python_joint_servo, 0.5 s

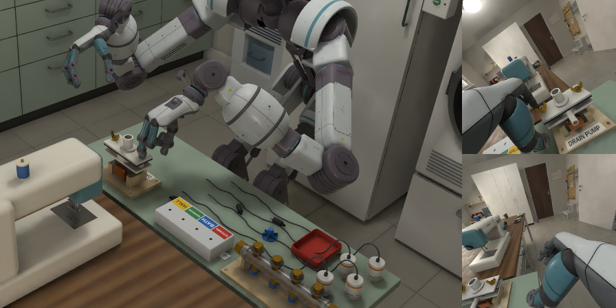R joints 72 29 -11 126 39 -92 74, 752 -151 189, 28 65 -71, 92 -39 0, 74, tips 21 11 153, 30 105 155, 6 105 154. L joints 87 40 -38 119 29 -90 47, 794 170 124, 27 0 -96, -96 0 -27, 38, tips 21 -17 153, 21 -98 155, 8 -55 93. Torso joints 287. Base. Camera 1898 1349 1211, -64 -53 -55, -68 72 10
right.servo_j([1.265, 0.514, -0.196, 2.193, 0.680, -1.614, 1.297])
right.gripper.move(0.074)
right.move_thumb(0.021, 0.011, 0.153)
right.move_index(0.030, 0.105, 0.155)
right.move_middle(0.006, 0.105, 0.154)
left.servo_j([1.510, 0.698, -0.670, 2.085, 0.508, -1.578, 0.820])
left.gripper.move(0.038)
left.move_thumb(0.021, -0.017, 0.153)
left.move_index(0.021, -0.098, 0.155)
left.move_middle(0.008, -0.055, 0.093)
torso.move(0.287)
base.move(0.000, 0.000, 0.000)

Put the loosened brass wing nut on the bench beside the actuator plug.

right.servo_j([1.266, 0.514, -0.197, 2.195, 0.679, -1.616, 1.298])
right.move_thumb(0.022, 0.011, 0.153)
right.move_index(0.030, 0.106, 0.155)
left.servo_j([1.549, 0.671, -0.673, 2.020, 0.551, -1.604, 0.787])
left.gripper.move(0.039)
